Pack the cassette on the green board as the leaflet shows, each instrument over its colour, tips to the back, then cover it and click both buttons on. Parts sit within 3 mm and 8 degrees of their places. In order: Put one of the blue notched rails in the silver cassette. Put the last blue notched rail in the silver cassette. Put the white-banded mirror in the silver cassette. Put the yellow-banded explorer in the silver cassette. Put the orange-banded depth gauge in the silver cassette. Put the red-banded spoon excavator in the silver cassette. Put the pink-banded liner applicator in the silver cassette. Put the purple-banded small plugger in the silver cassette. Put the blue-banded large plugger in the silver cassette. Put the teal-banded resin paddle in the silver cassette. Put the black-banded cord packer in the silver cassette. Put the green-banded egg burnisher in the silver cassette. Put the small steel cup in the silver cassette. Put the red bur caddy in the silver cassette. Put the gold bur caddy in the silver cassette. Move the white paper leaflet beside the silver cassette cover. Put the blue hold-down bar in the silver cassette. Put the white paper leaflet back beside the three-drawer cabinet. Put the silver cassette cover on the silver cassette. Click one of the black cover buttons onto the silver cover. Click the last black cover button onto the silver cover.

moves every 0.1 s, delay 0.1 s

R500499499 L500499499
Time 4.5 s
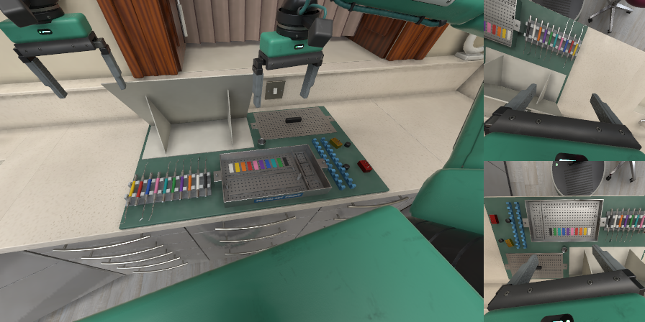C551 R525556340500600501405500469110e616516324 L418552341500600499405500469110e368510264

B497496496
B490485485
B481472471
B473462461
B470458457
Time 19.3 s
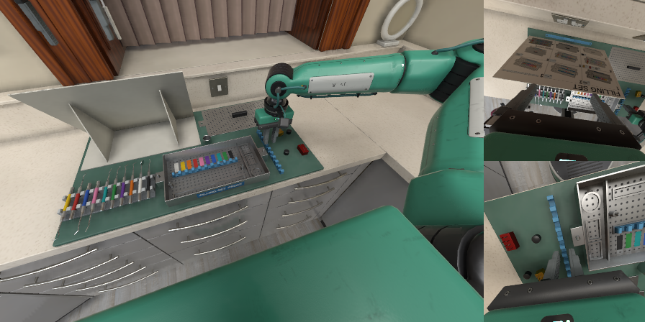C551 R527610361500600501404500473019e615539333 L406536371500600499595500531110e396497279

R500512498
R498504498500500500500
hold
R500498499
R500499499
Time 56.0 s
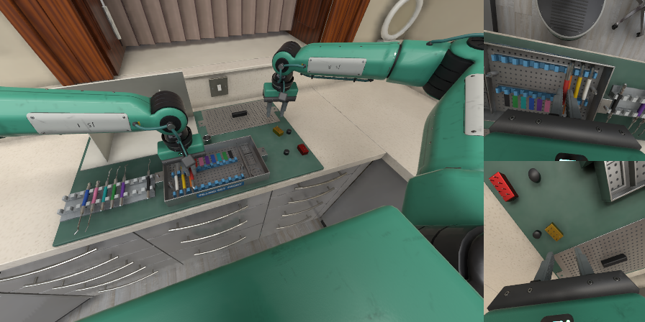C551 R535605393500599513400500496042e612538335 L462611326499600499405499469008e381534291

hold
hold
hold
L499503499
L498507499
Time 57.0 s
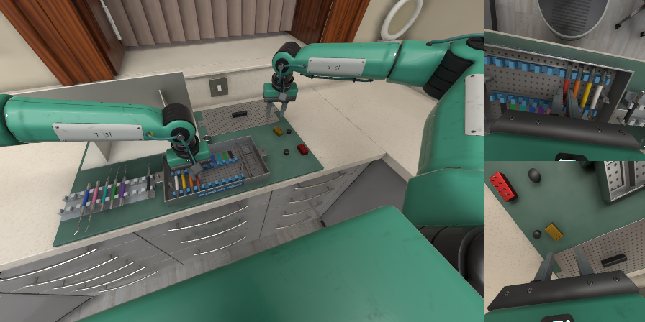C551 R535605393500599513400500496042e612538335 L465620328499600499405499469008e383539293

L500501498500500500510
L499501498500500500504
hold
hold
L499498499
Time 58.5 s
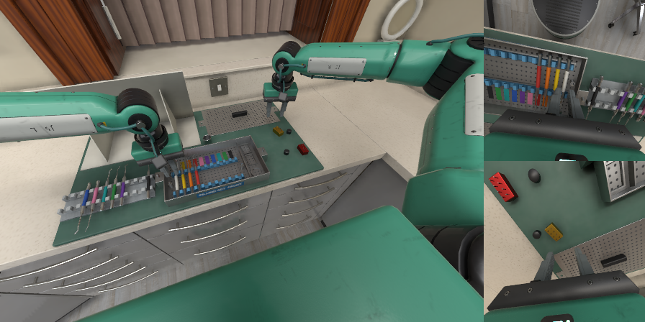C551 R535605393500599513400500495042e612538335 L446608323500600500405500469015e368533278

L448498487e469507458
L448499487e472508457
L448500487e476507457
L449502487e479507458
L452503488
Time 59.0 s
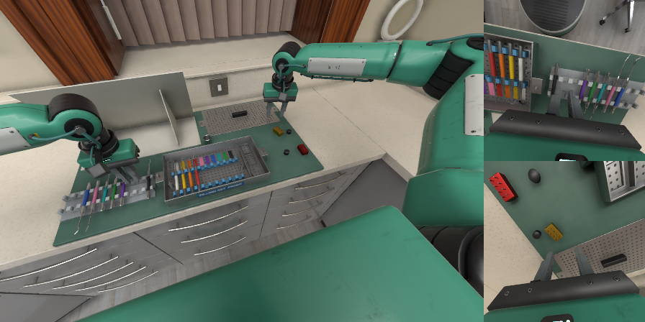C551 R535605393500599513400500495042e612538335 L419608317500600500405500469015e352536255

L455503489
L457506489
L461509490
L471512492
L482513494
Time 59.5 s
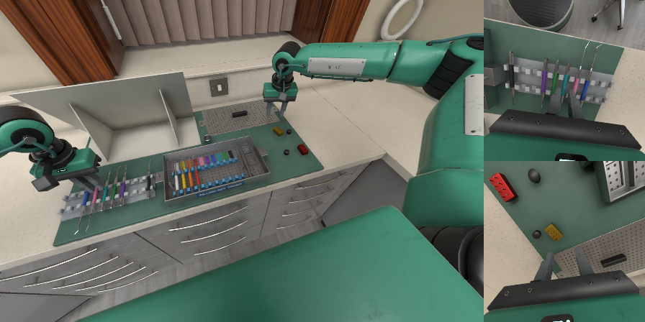C551 R535605393500599513400500495042e612538335 L396611311500600500405500469015e344542235

L492509497
L498503499
hold
hold
hold
hold
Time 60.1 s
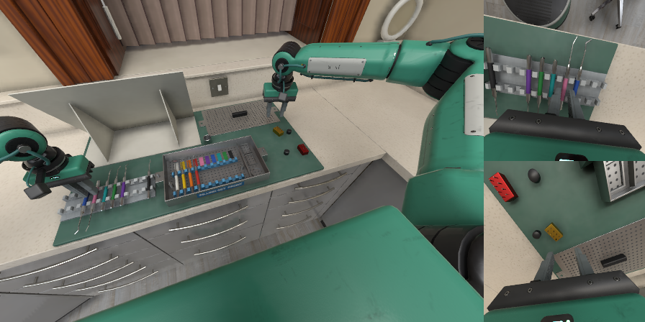C551 R535605393500599513400500495042e612538335 L391615310500600499405500469015e343545232

L501499499
hold
hold
L501499499
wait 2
L501503499
L501507499
L500510499e501499504
L500509500e501501505
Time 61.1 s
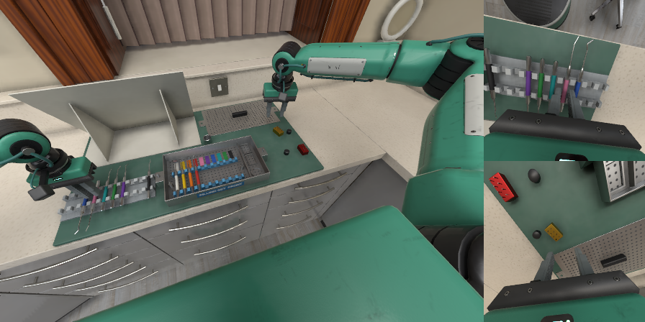C551 R535605393500599513400500495042e612538335 L392617310500600499405500469015e343545233

L500506500e500502503
L501505499e500503503
Le500501502
L501500499501500500485
L500499499
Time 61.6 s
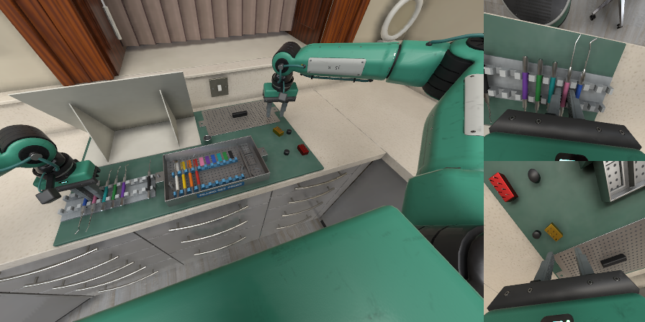C551 R535605393500599513400500495042e612538335 L392620310500600499405500469015e344546233

hold
hold
L500497499
L501485499500499500500
L505474500500496500500
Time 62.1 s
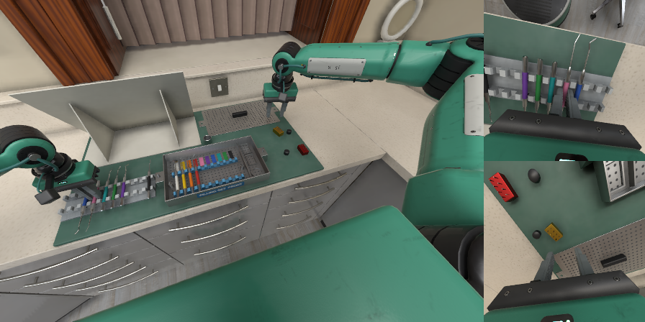C551 R535605393500599513400500495042e612538335 L391619310500600500405500469008e343546233

L517473503500482500500
L529480506500468500500e508485524
L536486508500460500500e511484531
L538491508500459500500e512487533
L538494507500458499500e513489533
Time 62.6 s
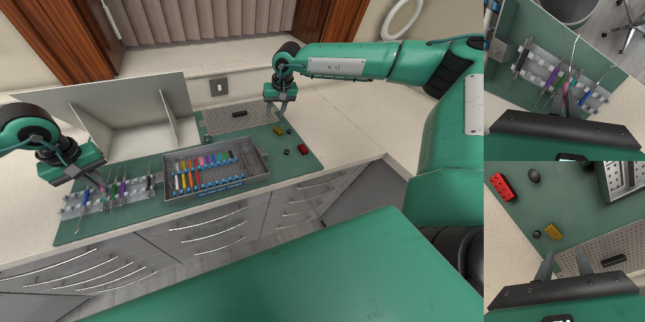C551 R535605393500599513400500496042e612538335 L403608313499600500429499429008e346539240

L537496507500458499500e514491533
L537497507500458499500e515490532
L537498508500458499500e517489532
L537498508501458499500
L537498508501458500500
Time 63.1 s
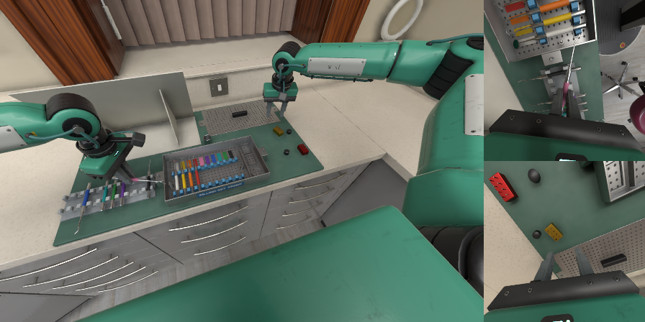C551 R535605393500599513400500496042e612538335 L421607317500600499490499400008e354533257

L537498507500457500500
L536499507500458499500e524490531
L536500507500458499500e525489529
L537500508500458500500
L537501508500457500500
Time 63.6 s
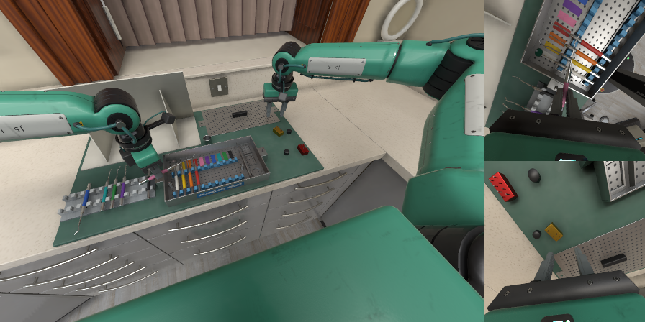C551 R535605393500599513400500496042e612538335 L442607322500600499567499426008e365528272

L537502507501458500500
L537503507501458500500e530492526
L536504507500458500500e532492525
L535507507500458499500e533494524
L533511506500462499500
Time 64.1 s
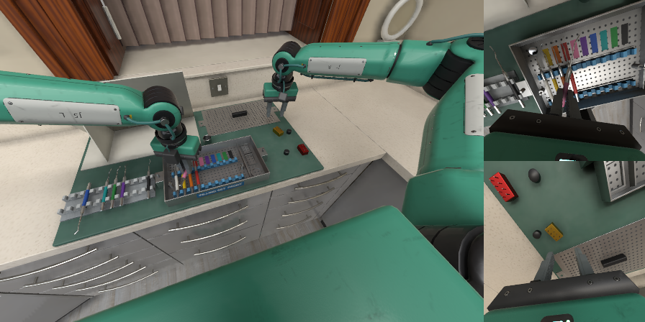C551 R535605393500599513400500495042e612538335 L461609327499600499600500493008e382523287

L525514504501471500500
L516515502501480500500
L507509501500490500500
hold
hold
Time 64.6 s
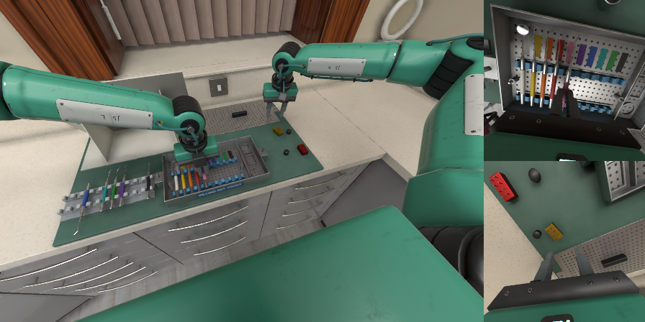C551 R535605393500599513400500496042e612538335 L471615329500600499595501532008e393524294

L499499498
hold
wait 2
L498499498
hold
hold
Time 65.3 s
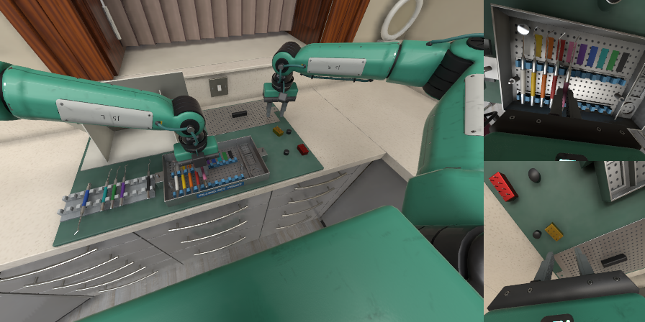C551 R535605393500599513400500495042e612538335 L470615329500600499595501531008e393524294

hold
L499503500501500500500
L499507500502500500500
L499510499
L500509499
L500507499
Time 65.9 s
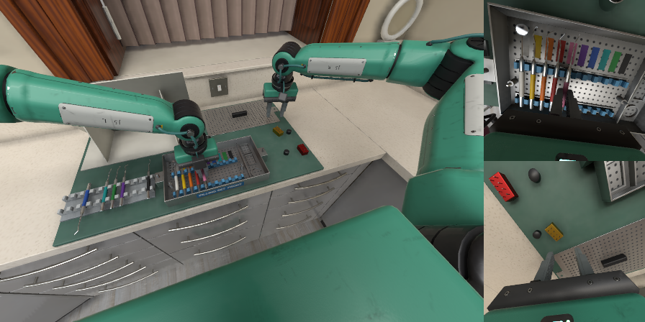C551 R535605393500599513400500495042e612538335 L470618329499600500595500531008e393525295

L499504499
L499502499
L499500499500500500510
L499500499500500500504
hold
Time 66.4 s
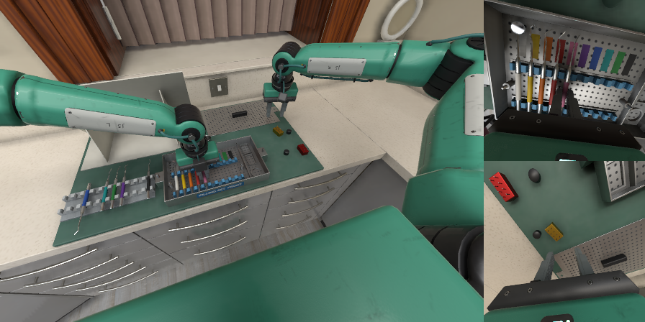C551 R535605393500599513400500495042e612538335 L470620329500600500595500531018e393526296

L499496498
L499492498
L498482498
L493475497
L480475495
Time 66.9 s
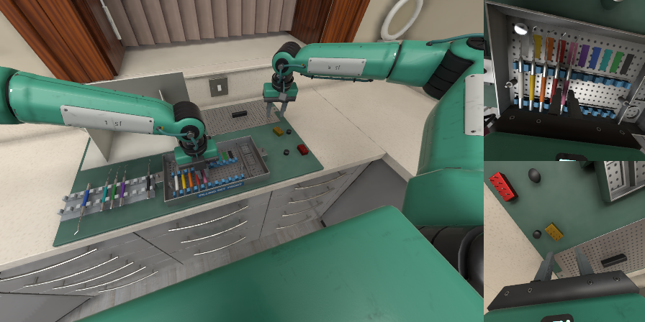C551 R535605393500599513400500495042e612538335 L470617329499600500595500531012e392525294

L465480492500500500503
L456486489e466494471
L452491488e465497468
L450495488e465502467
L449497488e464506465
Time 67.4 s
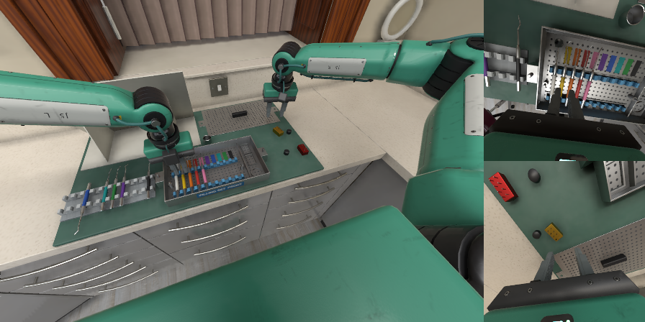C551 R535605393500599513400500495042e612538335 L455608326500600500595500531015e378520281

L450499488e466507464
L451500488e469509464
L452502489499500500500e473511466
L454503489e476510466
L458507489
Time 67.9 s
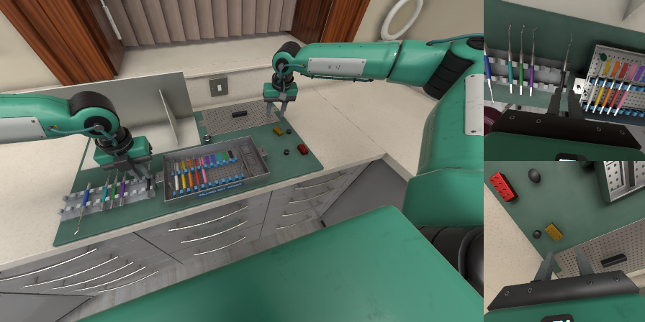C551 R535605393500599513400500495042e612538335 L427608320500600500595500531015e360524262

L462509490
L472513493
L483514496
L493509498
L498503499
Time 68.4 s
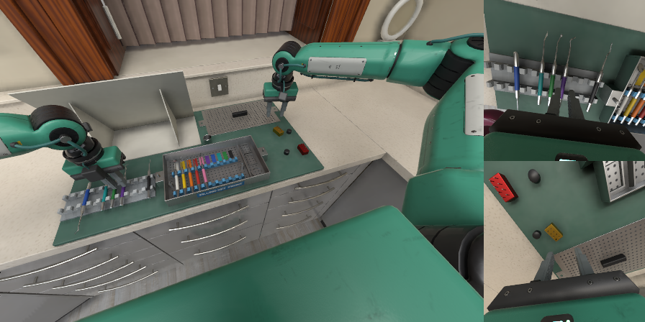C551 R535605393500599513400500495042e613538335 L410613316501600499595499531015e352530250

hold
hold
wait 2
L501499499
hold
L501499499
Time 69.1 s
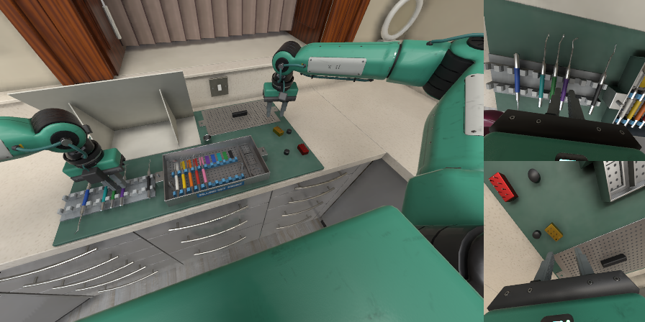C551 R535605393500599513400500495042e612538335 L410614316500600499595500531015e352530249

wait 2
L500503499
L500507499
L500510499
L500510499
L500507499
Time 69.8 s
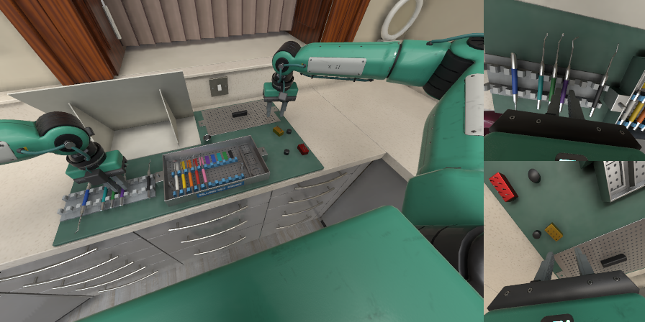C551 R535605393500599513400500495042e612538335 L410616316500600499595500531015e352531250

L500504499
L500502499
hold
hold
L500500499500500500485
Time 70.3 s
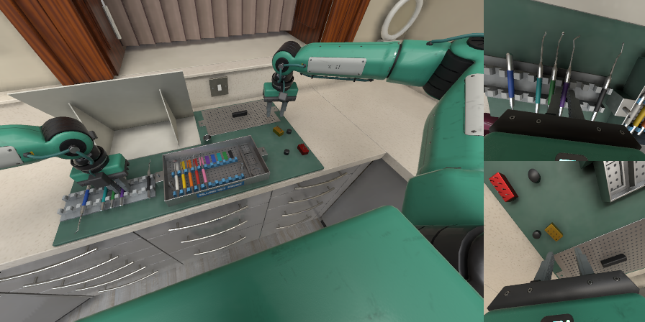C551 R535605393500599513400500495042e612538335 L410620316500600499595500531015e352532251

hold
L501499499
hold
L501492499e502494501
L501479499e502489497
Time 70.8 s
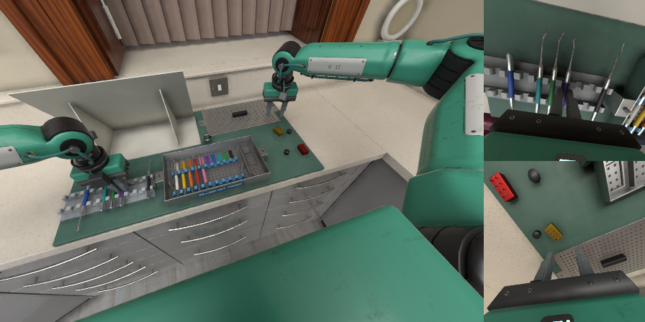C551 R535605393500599513400500495042e613538335 L410620316500600499595500531008e352532251

L510470501e505485502
L526470504
L541478508
L550488511
L554496512e531489544
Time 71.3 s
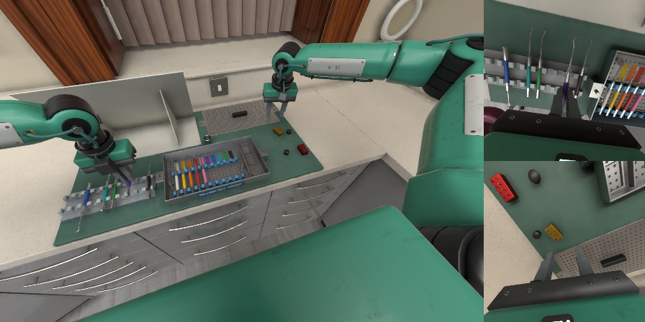C551 R535605393500599513400500495042e612538335 L422608319500600499595500531008e356525256

L556498511e535490545
L557498511e537492544
L557499511e539495542
L555500511e540498539
L554501512e542500537
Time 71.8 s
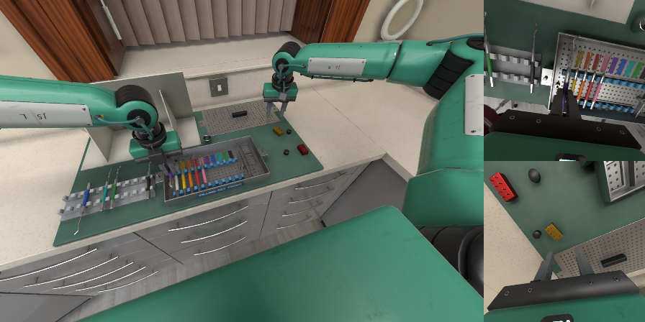C551 R535605393500599513400500496042e612538335 L451607325500600499595501531008e374520278

L551504511
L547509509
L536515506
L522519504
L509515501501500499500
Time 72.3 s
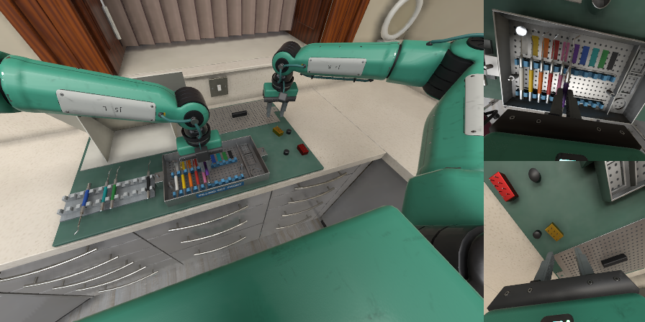C551 R535605393500599513400500496042e612538335 L474612330499600499595501531008e395522295

L502508499
hold
hold
hold
hold
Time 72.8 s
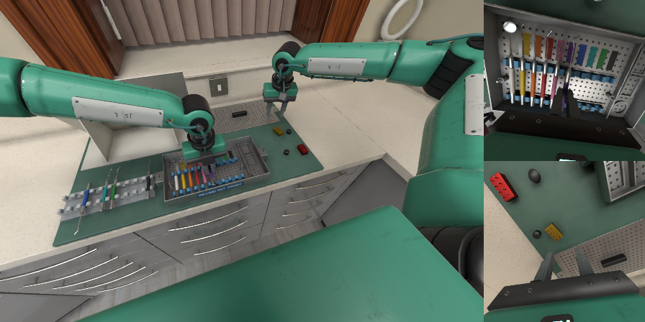C551 R535605393500599513400500495042e612538335 L476615331500600500595500531008e397524297

hold
L498499499
hold
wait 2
L499503498
L499506498500500501500
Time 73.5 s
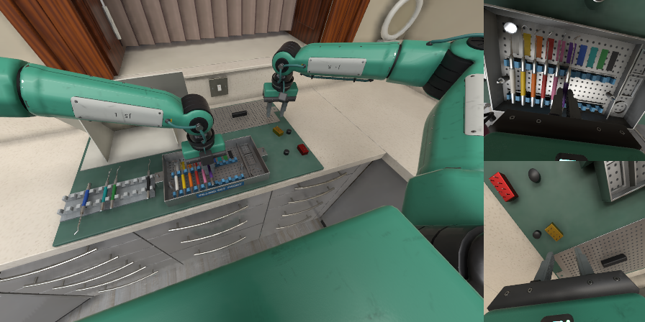C551 R535605393500599513400500495042e612538335 L475615331500600500595500531008e397524297

L499509499
L500508499
L500507499
L500504499
hold
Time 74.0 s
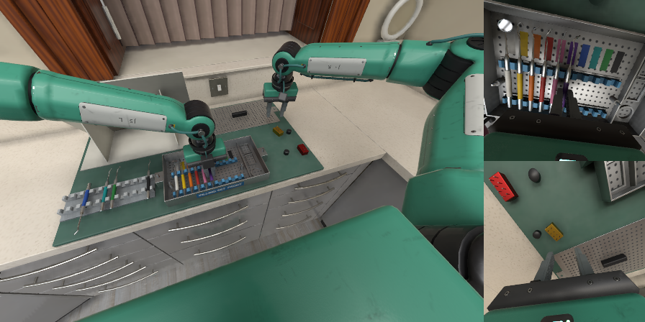C551 R535605393500599513400500495042e612538335 L475619331499600499595501531008e398526298

L499500499500500500510
L499500499500500500504
L499499498
L499496498
L499492499
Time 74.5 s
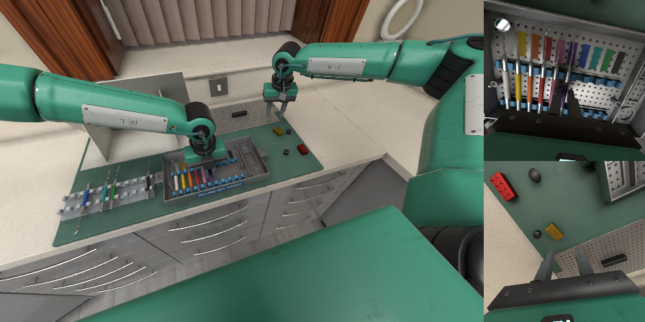C551 R535605393500599513400500495042e612538335 L475620331499600499595501531012e398527298

L497482498
L491473497
L476472493e478484481
L462477489500500500508
L452486487
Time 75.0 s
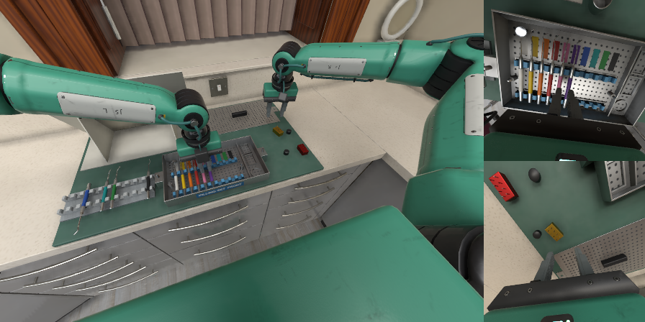C551 R535605393500599513400500496042e612538334 L471611330499600500595501531012e393521293

L447494486
L445498485
L445499485500500500500e460505462
L446499485e462505460
L445500485e464508458
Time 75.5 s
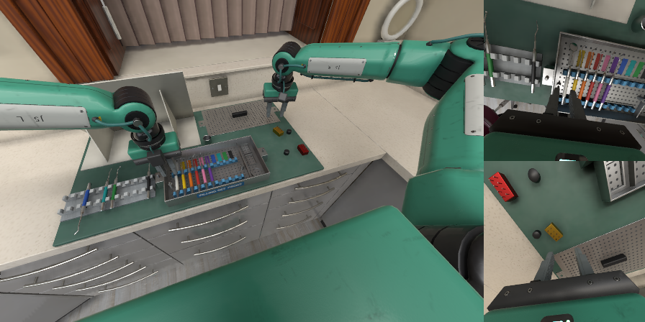C551 R535605393500599513400500495042e612538335 L445607323500600500595500531020e371521275

L445499485e467510457
L444500485e470511456
L445499485e473511455
L445499486e477514457
L445500486e480514457
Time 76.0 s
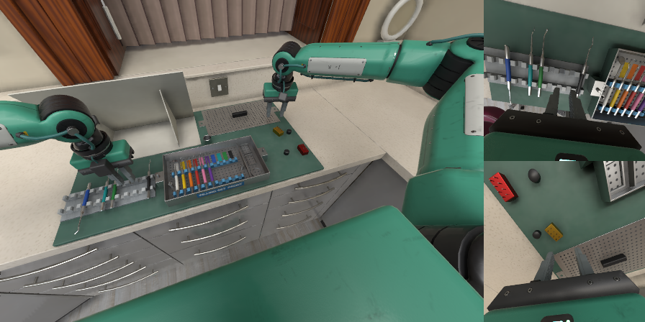C551 R535605393500599513400500495042e612538335 L416607316501600500595500531020e354526252

L447501486e483514459
L452505487e487515465
L458510489e489520472
L470515492e491522481
L483516495e495519493
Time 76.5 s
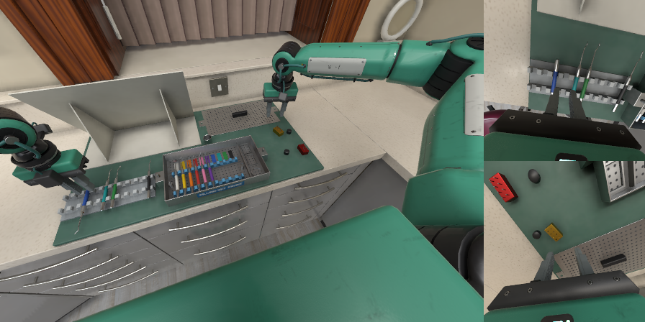C551 R535605393500599513400500495042e613538335 L392609310501600499595499531020e345534231

L494511497e498509499
L499504499
hold
hold
hold
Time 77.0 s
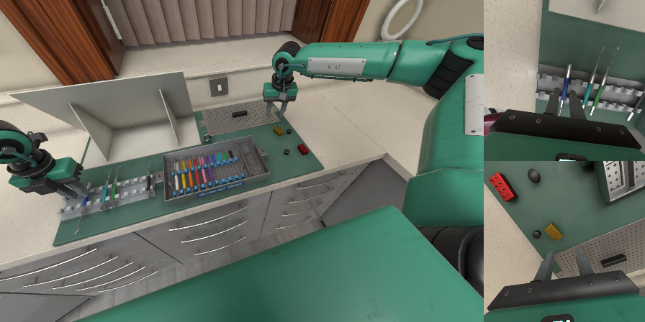C551 R535605393500599513400500495042e612538335 L385615308500600499595500531020e344539228

hold
L501499499
L502499499
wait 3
L500503499
L500507500
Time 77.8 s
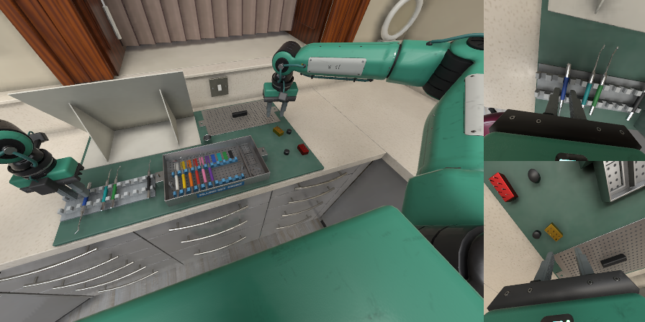C551 R535605393500599513400500495042e612538335 L385615308500600499595500531020e344539228

L501510500
L501510499
L500507499
L500504499
hold
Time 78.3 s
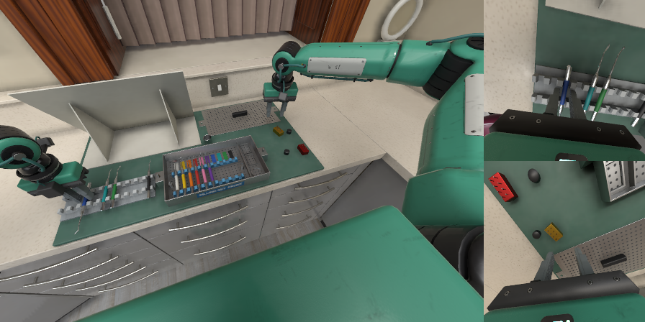C551 R535605393500599513400500495042e612538335 L385619308500600499595500531020e344540229

L501501499500500500480
hold
hold
hold
L500497499
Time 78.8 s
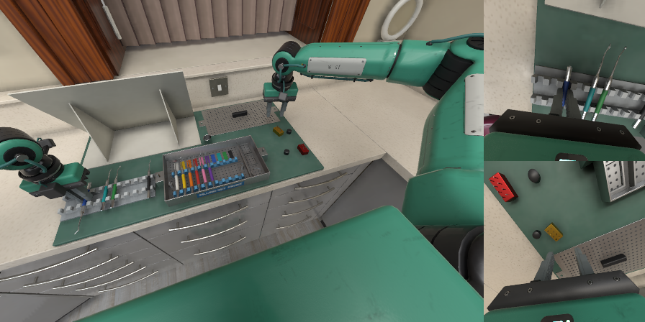C551 R535605393500599513400500495042e612538335 L385620308500600499595500531008e343541229

L501486499
L504475500500503500500
L517473503500516500500e504487510
L532478507500529500500e507484523
L541485510500537500500e510486533
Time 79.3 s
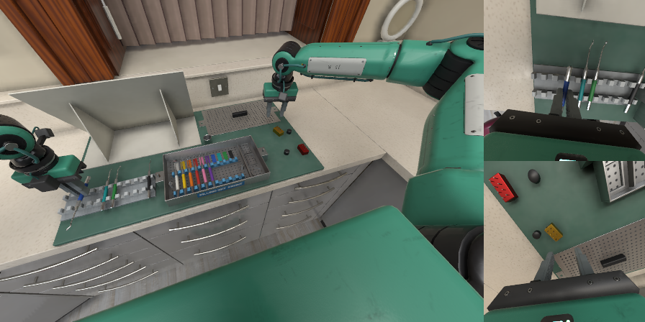C551 R535605393500599513400500495042e613538335 L390611310500600499599500517008e344538230

L542491510500539500500e511489534
L542494510500539500500e512491535
L543496509500540499500e514493537
L543497509500540499500e515494537
L542498509500540500500e517494537
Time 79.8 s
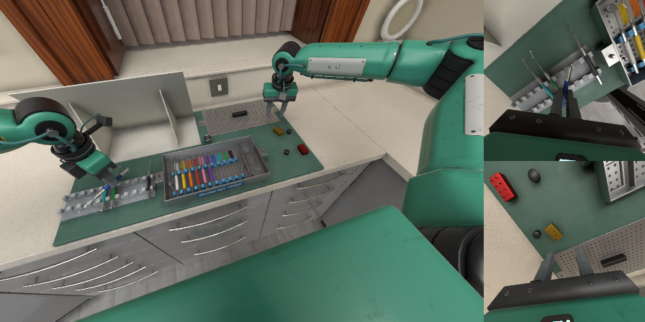C551 R535605393500599513400500496042e612538335 L412608315500600499586499448008e350532247

L542497510501539500500
L543498510501539499500
L542499509500539499500
L541499509500539500500e523500536
L541499509500540500500e525499535
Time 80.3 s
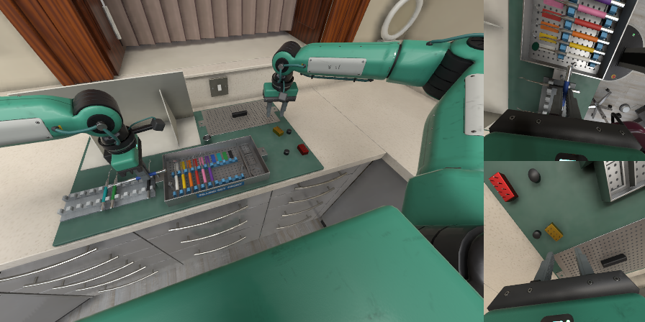C551 R535605393500599513400500496042e612538335 L433607320500600499531499405008e360530265

L543499510500540500500e527501535
L542501509500539499500e528504533
L542501509500540499500
L541501509501540500500
L541501509501539500500
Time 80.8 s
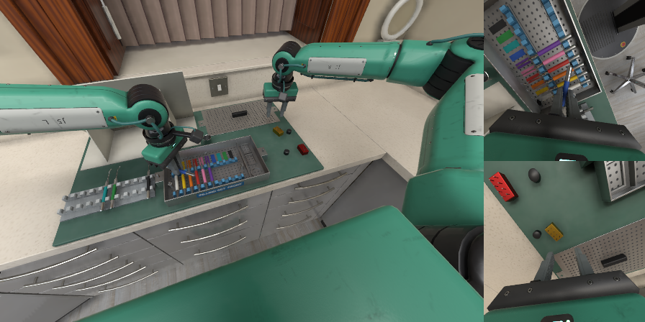C551 R535605393500599513400500496042e612538335 L455607326500600499460499409008e374530283

L541502509500539499500
L540503509500539499500e533509526
L539505509500537500500
L535508507501532500500
L522514504501521499500
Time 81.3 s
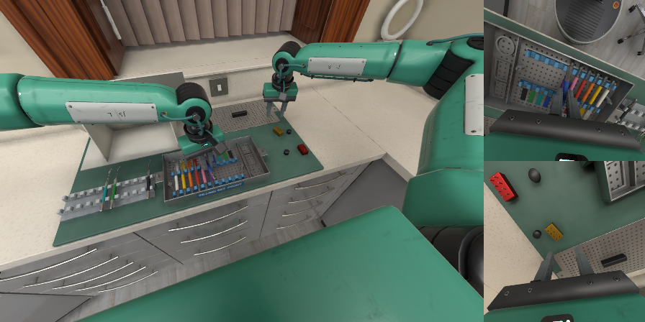C551 R535605393500599513400500495042e612538335 L477610331499600499411499455008e391534297

L509517501501510499500
L501512499500503500500
L499504499500501500500
hold
hold
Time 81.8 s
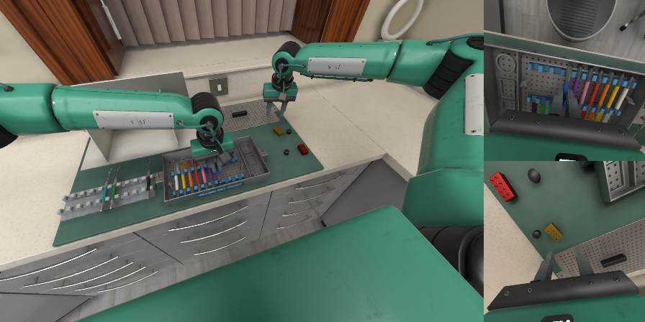C551 R535605393500599513400500495042e612538335 L481615332500600499405500469008e396539301

hold
hold
L498499498
hold
hold
hold
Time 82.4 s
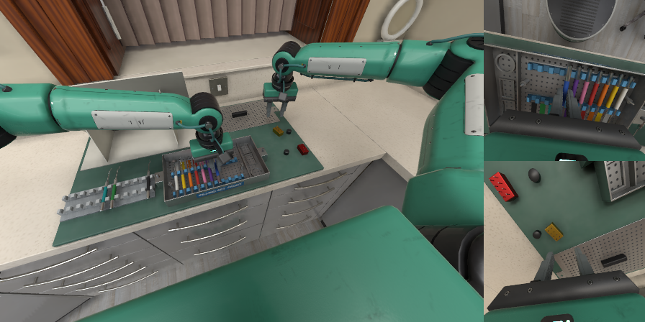C551 R535605393500599513400500496042e612538335 L480615332500600499405500469008e396539301

L500503499
L500507499
L500509499
L500508499
L500506499
L499504499
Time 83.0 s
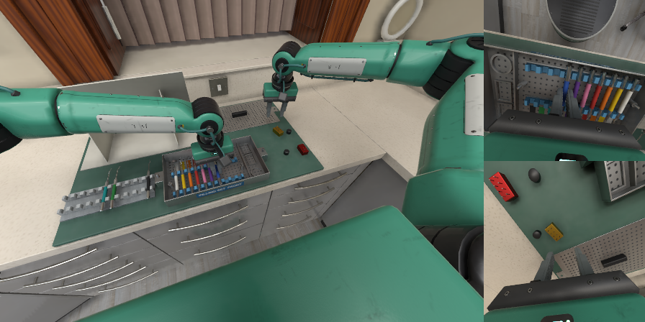C551 R535605393500599513400500495042e612538335 L481619332500600499405500469008e396541301

hold
L499500498500500500510
L500500498500500500504
hold
hold
